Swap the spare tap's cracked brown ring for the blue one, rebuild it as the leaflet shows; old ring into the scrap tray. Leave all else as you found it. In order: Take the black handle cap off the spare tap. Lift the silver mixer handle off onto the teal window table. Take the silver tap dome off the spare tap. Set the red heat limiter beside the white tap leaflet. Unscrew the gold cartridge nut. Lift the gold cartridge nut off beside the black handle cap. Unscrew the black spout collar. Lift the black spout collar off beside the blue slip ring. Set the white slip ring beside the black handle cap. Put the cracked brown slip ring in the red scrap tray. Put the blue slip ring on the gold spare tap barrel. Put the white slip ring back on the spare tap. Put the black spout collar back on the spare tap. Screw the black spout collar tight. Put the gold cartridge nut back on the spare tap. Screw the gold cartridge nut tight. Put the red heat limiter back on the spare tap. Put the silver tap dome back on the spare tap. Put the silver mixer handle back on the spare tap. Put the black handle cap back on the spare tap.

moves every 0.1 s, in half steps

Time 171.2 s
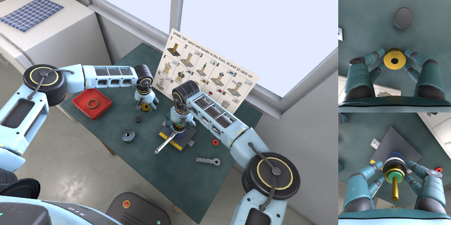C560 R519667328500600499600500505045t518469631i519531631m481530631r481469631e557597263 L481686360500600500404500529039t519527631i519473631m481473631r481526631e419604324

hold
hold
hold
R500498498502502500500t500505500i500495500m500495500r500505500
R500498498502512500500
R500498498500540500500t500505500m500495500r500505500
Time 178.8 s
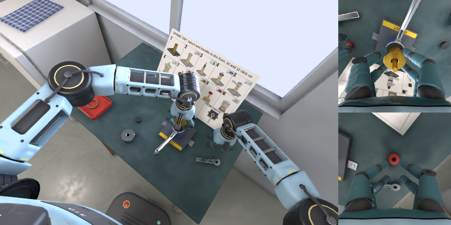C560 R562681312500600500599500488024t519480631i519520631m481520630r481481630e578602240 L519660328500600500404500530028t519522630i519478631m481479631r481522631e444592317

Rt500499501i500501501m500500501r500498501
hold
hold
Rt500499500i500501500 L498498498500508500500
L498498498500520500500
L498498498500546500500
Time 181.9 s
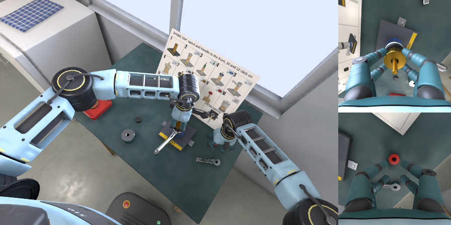C560 R562681312500600500599500488025t519479631i519521631m481521631r481480631e578602241 L519661328500600500456500410028t519522630i519478631m481479631r481522630e444598317

L498498498500646498500i501516494m501517494r501482493
L498498498500630500500i501516494m501516494r501482493
L498498498500592500500i501516495m501516495r501482494
Li501516495m501516494r501483494
L498498498500522500500i501516495m501517494r501483494
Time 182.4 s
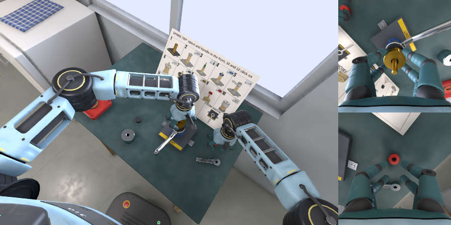C560 R562681312500600500599500488025t519479631i519521631m481521631r481480631e578602241 L519661328500600500405500468028t519522630i519478631m481479631r481522630e443598318

Li501516494m501517494r501483494
Li501516494m501517494r501483494
Li501516494m501517494r501483494
Lt500492498i501512496m501513496r501487496
L498498498500498500500t500497499i500504499m500504499r500495499
L498498498500492500500t500501500i500499500m500499500r500501500
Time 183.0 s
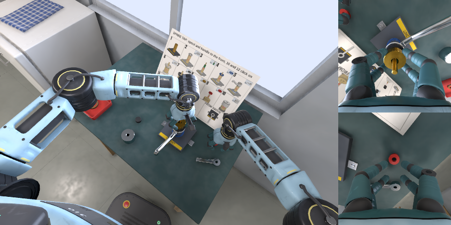C560 R562681312500600500599500488025t519479631i519521631m481521631r481480631e578602241 L519661328500600500405500470029t519523630i519478631m481478631r481523631e443598317

L498498498500466500500t500503500i500497500m500497500r500503500
L498498498500434500500
L496498498500398500500i500498500
L496498498500372500500
L496498498500354500500
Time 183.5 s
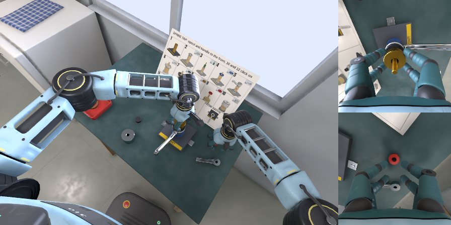C560 R562681312500600500599500488025t519479631i519521631m481521631r481480631e578602240 L519661328500600500434500425035t519526631i519475631m481475631r481525631e443598317

L496498498500348500500i500499500m500498500e502494500
L496498498500344500500
L498498498500344500500t500501500i500499500r500501500
L498498498500344500500i500499500m500499500
L498498498500344500500m500499500
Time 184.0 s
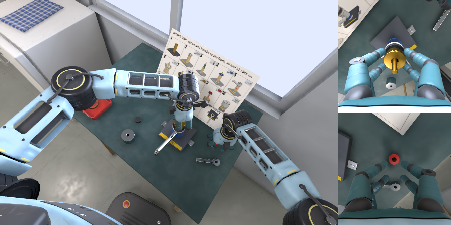C560 R562681312500600500599500488025t519479631i519521631m481521631r481480631e578602240 L519661328500600500531500405037t519526631i519474631m481474631r481526631e444597317

L498498498500344500500
L496498498500344500500i500499500
L496498500500344500500
L496498500500344500500
Re498502502 L498500498500344500500e506492497
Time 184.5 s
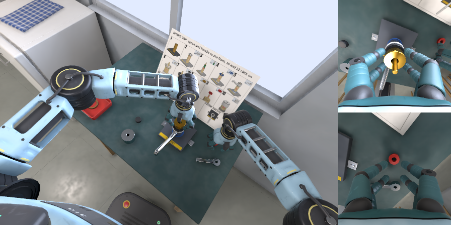C560 R562681312500600500599500488025t519479631i519521631m481521631r481480631e578602240 L519661328500600500598500479037t519526631i519473631m481473631r481526631e443597318

L498500498500346500500
L498498498500346500500
L498498498500344500500
L498498498498344500500
L498498498498344502500
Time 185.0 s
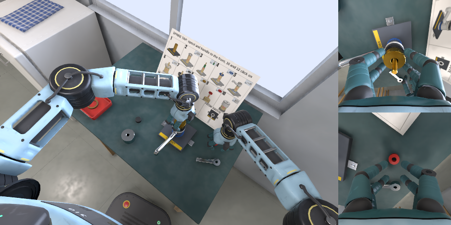C560 R562681312500600500599500488025t519479631i519521631m481521631r481480631e578602240 L519661328501600500568499574038t519526631i519473631m481473631r481526631e443595317

L496498498498344502500
L496498498500344502500
L496500498500344500500
L498500498500344500500
L498500498500344500500
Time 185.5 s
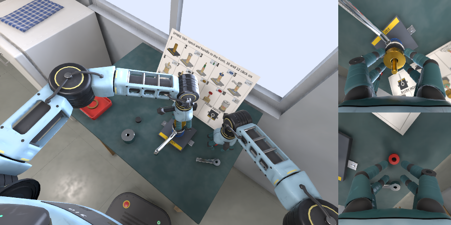C560 R562681312500600500599500488025t519479631i519521631m481521631r481480631e578602240 L519661328500600500470500595038t519526631i519473631m481473631r481526631e444594317

L498498498500348500500
L498498498500360500500
L498498498500376500500
L498498498500398500500
L496498498500418500500
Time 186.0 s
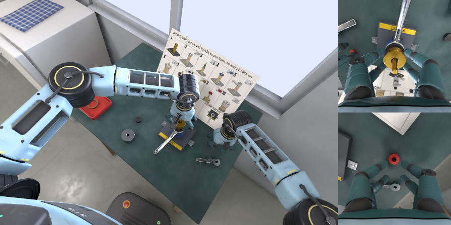C560 R562681312500600500599500488025t519479631i519521631m481521631r481480631e578602240 L519661328500600501408500539038t519526631i519473631m481473631r481526631e444593317

L496498498500446500500
hold
hold
L498500500
hold
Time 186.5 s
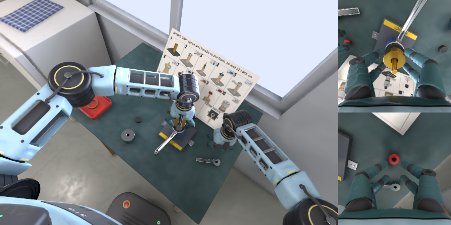C560 R562681312500600500599500488025t519479631i519521631m481521631r481480631e578602240 L519661328500600500403500522038t519526631i519473631m481473631r481526631e444593317

hold
L498498498500504500500t500496500i500504500m500505500r500496500
L498498498500512500500
L498498498500540500500t500496500i500504500m500505500
L498498498500574500500t500501500i500499500m500505500r500501500
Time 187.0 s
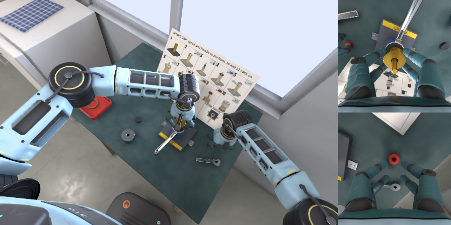C560 R562681312500600500599500488025t519479631i519521631m481521631r481480631e578602240 L519661328500600500405499532032t519523631i519475631m481477631r481524631e444593317

L496500498500610498500t500497500i500506499m500506499r500495499
L496500498500634498500t499492498i500513497m500512496r500487497
L496500498500646500500t499488496i500518494m500517493r500482494
L496500498500652500500r500484495
L496498498500654500500m500516494
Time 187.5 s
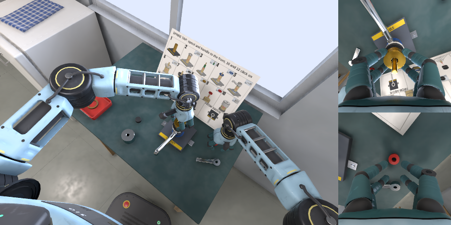C560 R562681312500600500599500488025t519479631i519521631m481521631r481480631e578602240 L519661328500600500466500594028t519522630i519478630m481479631r481521630e444594317

L496498498500656500500
L496498498500656498500
L496498498500656498500
L496498500500656498500
L496498500502656498500
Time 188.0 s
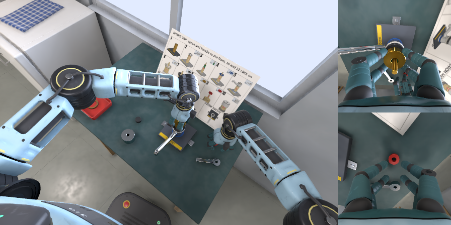C560 R562681312500600500599500488025t519479631i519521631m481521631r481480631e578602240 L519661328500600499564500577028t519522630i519478630m481479631r481521630e444596317

L496498500502656498500
L496498500502656498500
L496498500500656500500
L496498500500656500500
L498498500500656500500
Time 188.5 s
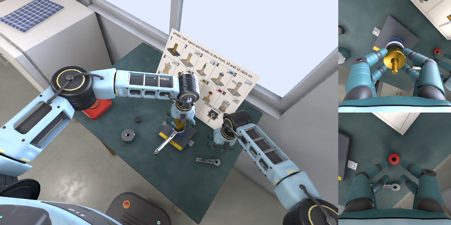C560 R562681312500600500599500488025t519479631i519521631m481521631r481480631e578602240 L519661328499600500599500483028t519522630i519478630m481479631r481521630e444597317

L498498500500656498500
L498498500500656498500
L498498500500656498500
L498498500500656498500
L498498500500656498500
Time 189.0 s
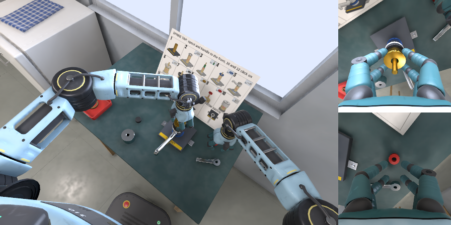C560 R561681312500600500599500488025t519479631i519521631m481521631r481480631e578602241 L519661328499600500535500406028t519522630i519478630m481479631r481521630e444598317

L498498500500656498500
L498498498500656498500
L498498498500656498500
L498498498500656498500
L498498498500656500500
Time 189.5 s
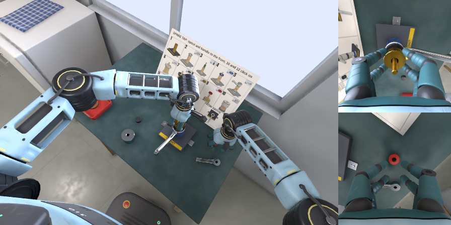C560 R562681312500600500599500488025t519479631i519521631m481521631r481480631e578602240 L519661328500600500437500423028t519522630i519478630m481479630r481521630e443598318

L498498498500648500500
L498498498500610500500
hold
L498498498500528500500
Lt500492498i500512497m500513496r500488496
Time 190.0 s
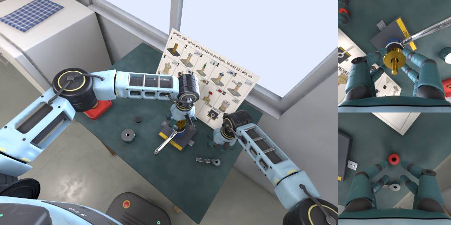C560 R562681312500600500599500488025t519479631i519521631m481521631r481480631e578602240 L519661328500600500405500470028t519522630i519478630m481479630r481521630e444599317

Lt500494499i500509498m500510497r500491497
hold
Lt500495499i500507498m500508498r500493498
L498498498500498500500t500498499i500503499m500503499r500497499
L498498498500492500500t500501500i500499500m500499500r500501500
L498498498500466500500t500503500i500497500m500497500r500503500
L496498498500434500500
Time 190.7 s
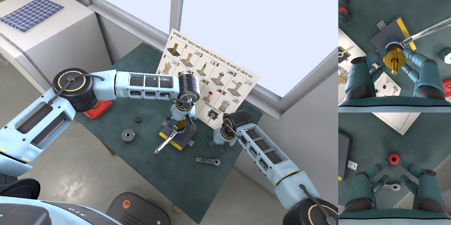C560 R562681312500600500599500488025t519479631i519521631m481521631r481480631e578602240 L519661328499600500406499467033t519525631i519476631m481477631r481524630e444599317

L496498498500398500500e500494500
L496498498500370500500t500499500
L498500498500354500500t500499500
L498500498500348500500
L498500498500346500500m500498500
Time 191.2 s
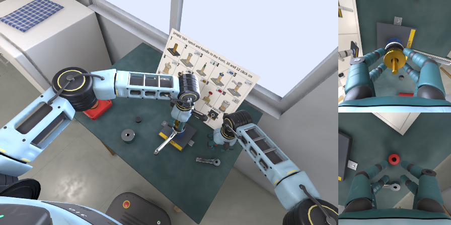C560 R562681312500600500599500488025t519479631i519521631m481521631r481480631e578602240 L519661328499600500459499409035t519525630i519474631m481476631r481525630e444598317

L498498498500346500500
L496498498500344500500
L496498498500344500500
L496498498500344500500
L498498498500344500500
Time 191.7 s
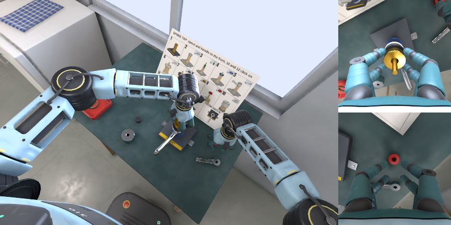C560 R562681312500600500599500488025t519479631i519521631m481521631r481480631e578602240 L519661328500600499558499419035t519525630i519474631m481474631r481525630e443597318

L498498498500344502500t499501500r500501500
L498498498500344502500
L498498498500344502500i500499500
Re498502502 L498500498500344500500t500501500m500499500e504490498
L498500498500344500500
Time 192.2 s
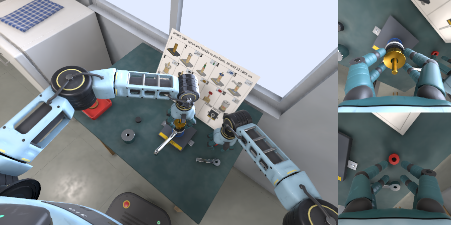C560 R562681312500600500599500488025t519479631i519521631m481521631r481480631e578602240 L519661328500600500600500509036t519526631i519474631m481474631r481526630e443597317

L496500498500344500500r500501500
L496498500500344502500
L496498500500344502500
L498498498500344502500
L498498498500344500500
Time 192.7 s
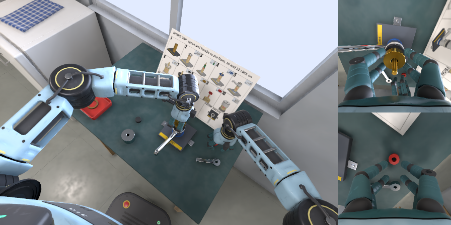C560 R562681312500600500599500488025t519479631i519521631m481521631r481480631e578602240 L519661328500600500542500591037t519526631i519474631m481473631r481527630e444595317

L498498498500344500500
L498498498500346500500
L498498498500344500500
L498500498500348500500
L498500498500358500500
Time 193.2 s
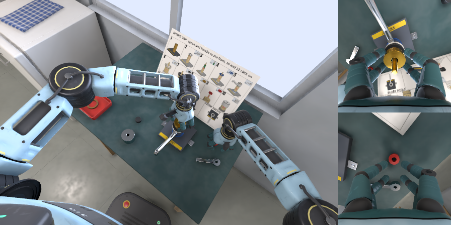C560 R562681312500600500599500488025t519479631i519521631m481521631r481480631e578602240 L519661328500600501443499582037t519526631i519474631m481473631r481527630e444593317

L496500498500374500500
L496498498500396500500
L496498498500418500500
L496498498500446500500
hold
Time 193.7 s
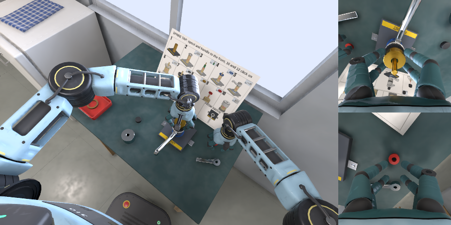C560 R562681312500600500599500488025t519479631i519521631m481521631r481480631e578602240 L519661328500600501404499527037t519526631i519474631m481473631r481527630e444592317

hold
hold
hold
hold
L498498498500504500500t500496500i500504500m500504500r500491500
L498498498500512500500
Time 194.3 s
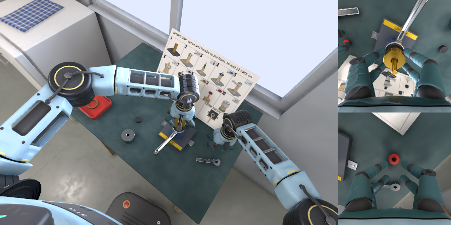C560 R562681312500600500599500488025t519479631i519521631m481521631r481480631e578602240 L519661328499600501403499523034t519524631i519475631m481475631r481523631e444592317

L498500498500540500500i500504500m500504500r500496500
L498500498500574498500t500501500i500499500m500504500r500502500
L498500498500610498500t500497500i500506499m500506499r500494499
L498500498500634498500t500492498i500513496m500511496r500485495
L496500498500646500500t500488497i500519494m500516495r500479493
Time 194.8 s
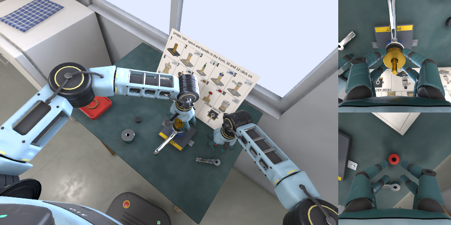C560 R562681312500600500599500488025t519479631i519521631m481521631r481480631e578602240 L519661328500600500432500573029t519522631i519477631m481478630r481521631e444593317

L498498498500652500500r500481493
L498498498500654500500m500515495
L498498498500656500500r500483494
L496498498500656498500
L496498498500656498500
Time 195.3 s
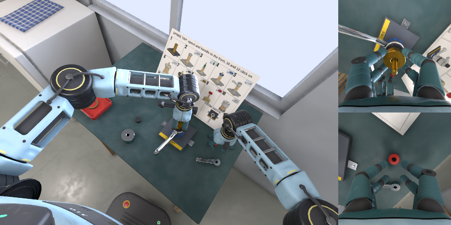C560 R562681312500600500599500488025t519479631i519521631m481521631r481480631e578602240 L519661328500600500528500596028t519521630i519477630m481478630r481521631e444595317

L496498498500656498500
L496498498502656498500
L496498498502656498500
L496498498502656498500
L496498500500656500500
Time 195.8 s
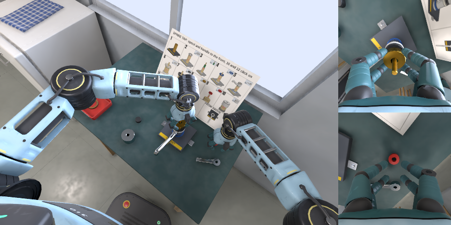C560 R562681312500600500599500488025t519479631i519521631m481521631r481480631e578602240 L519661328500600500597500525028t519521630i519477630m481478630r481521631e443597317

L496498500500656500500
L496498500500656500500
L496498500500656498500
R496498500 L496498500500656498500e504500500
L498498500500656498500
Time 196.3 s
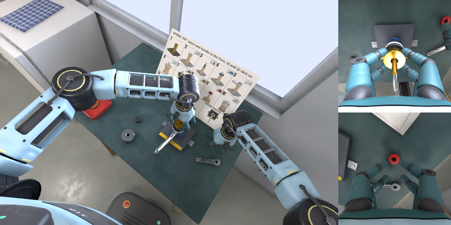C560 R561681312500600500599500488025t519479631i519521631m481521631r481480631e578602240 L519661328500600500570500429028t519521630i519478630m481479630r481521631e444598317

L498498500500656498500
L498498500500656498500
L498498500500656498500
L498498500500656498500
L498498500500656498500
